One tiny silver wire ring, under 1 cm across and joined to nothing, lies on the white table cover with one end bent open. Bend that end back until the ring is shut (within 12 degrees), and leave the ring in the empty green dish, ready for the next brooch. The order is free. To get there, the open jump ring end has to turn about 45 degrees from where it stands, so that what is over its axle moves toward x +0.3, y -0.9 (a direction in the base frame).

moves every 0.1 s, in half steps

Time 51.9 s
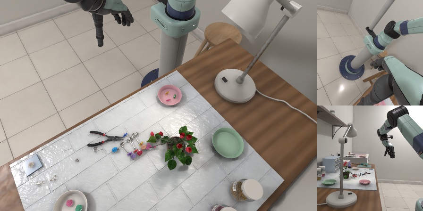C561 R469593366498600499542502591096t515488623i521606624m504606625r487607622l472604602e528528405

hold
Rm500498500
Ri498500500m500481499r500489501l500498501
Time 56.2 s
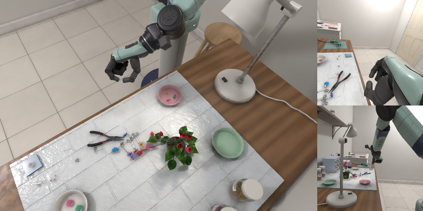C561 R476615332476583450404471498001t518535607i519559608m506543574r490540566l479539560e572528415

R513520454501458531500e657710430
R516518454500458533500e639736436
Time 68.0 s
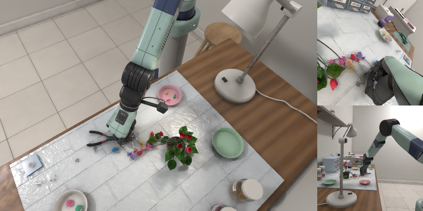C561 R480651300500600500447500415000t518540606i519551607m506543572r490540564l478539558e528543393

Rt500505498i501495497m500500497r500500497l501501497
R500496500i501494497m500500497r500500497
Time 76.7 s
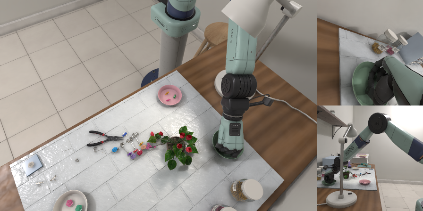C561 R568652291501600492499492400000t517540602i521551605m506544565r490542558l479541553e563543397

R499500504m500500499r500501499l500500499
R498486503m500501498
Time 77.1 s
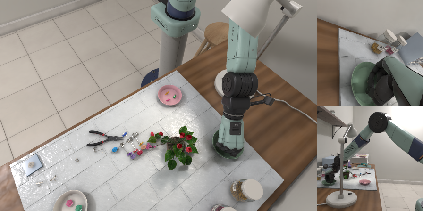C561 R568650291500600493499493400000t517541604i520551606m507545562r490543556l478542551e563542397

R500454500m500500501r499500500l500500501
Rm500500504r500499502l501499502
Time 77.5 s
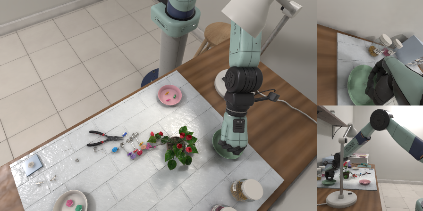C561 R568645291500600493499493400000t517539605i519552607m507544566r490542558l479541553e562539399

Rl500499502
Rm500500501
R500496500497500500500m500500501
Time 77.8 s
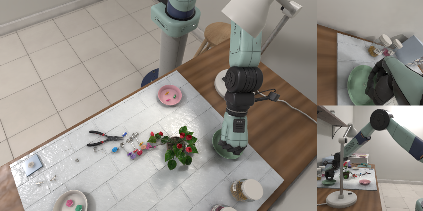C561 R568645291500600493499493400000t517539605i519552607m507544567r490542560l478540554e562539400

R497484508484496500500
R492468517470492499500m500500501r500500501
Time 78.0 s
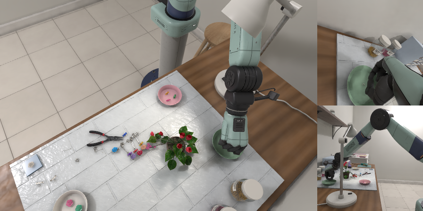C561 R568644291500599490499490401000t517539605i519552607m507544567r490542560l478540554e563539400

R489458527460486499500t500499501i500502500m500500502r500500502l501500502
R484454533453484499500t500496501i499506500m500499504r500498503l501499502
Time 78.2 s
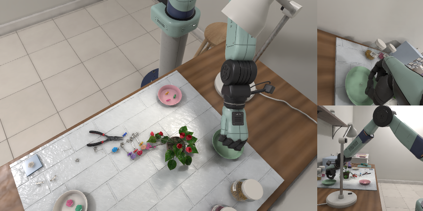C561 R567640293501598479503479402000t517539605i519553607m507544569r490541561l479540556e561535402

R485454539451484497500t500487502i498517501m500499504r500499505l501498503
R482454542450484496500t500494501i498509501m500499504r500499503
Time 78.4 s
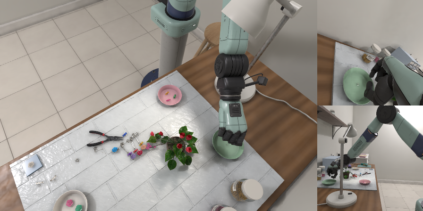C561 R566637295502594467507466406007t517531606i518563608m507543572r490540564l479538557e557531405

R481456546451482495500t499486500i498515500m500500502r500500502l500500502
R479456550451482495500t500493500i499506500m500501502r500500501
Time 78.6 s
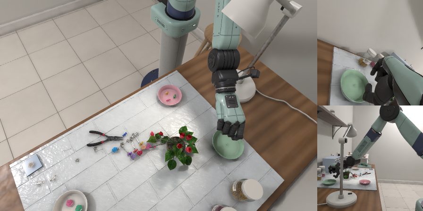C561 R564633298505589455510455412016t516525606i517570608m507543573r490540565l479538559e552528407

R476460553451480492500t499486503i498515503
R476462557452480490500t500494501i500505500l500501501
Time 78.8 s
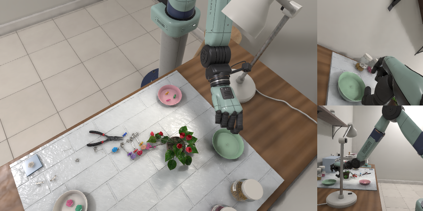C561 R563630302509582444514443419027t516518608i516577610m507544574r490540566l479539559e548526408

R473466560453480489500t498489506i499511507
R473468560456480488500t498492507i499506507
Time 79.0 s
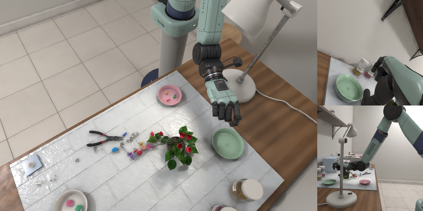C561 R561627306514575435516433427034t515513612i515582614m507544574r490540566l478539560e544525408

R479478547468486493500i499505505
hold
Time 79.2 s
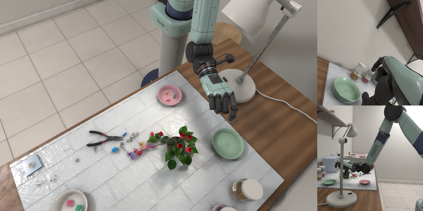C561 R559624309518568429517427434039t514509615i515584617m507544574r490540566l478539560e542526407

R496496512492496497500t501500501
Rt501500500
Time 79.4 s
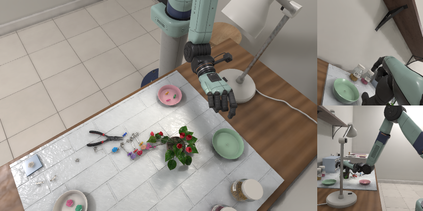C561 R559624310519567428517425436039t515510616i515584617m507544574r490540566l478539560e541526407

hold
hold
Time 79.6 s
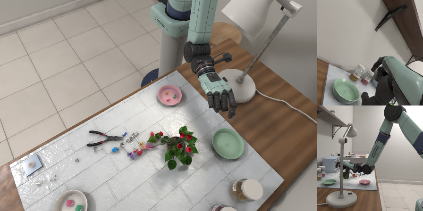C561 R559624310520566428517425436039t515509615i515584617m507544574r490540566l478539560e541526407

hold
hold
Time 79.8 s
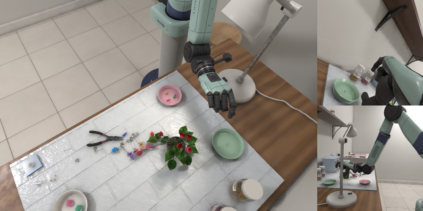C561 R559624310520566428517425436040t515509615i515584617m507544574r490540566l478539560e541526407

hold
hold
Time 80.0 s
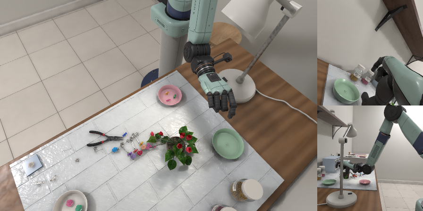C561 R559624310520566428517425436040t515509615i515584617m507544574r490540566l478539560e541526407

hold
hold
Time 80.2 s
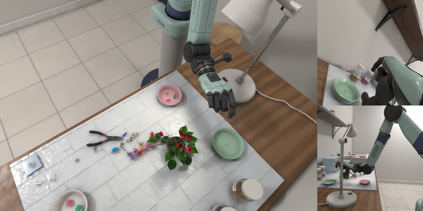C561 R559624310520566428517425436040t515509615i515584617m507544574r490540566l478539560e541526407

done
